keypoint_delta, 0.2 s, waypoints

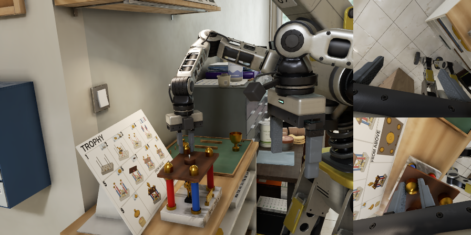R 8 367 993, 0 100 0, 95 0 30, 25. L 196 230 542, 0 100 0, -18 0 98, 110. Base. Camera 535, -2 25 97, 100 6 0

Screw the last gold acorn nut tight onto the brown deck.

R500500500493500490507500509 L500500500 B500500500
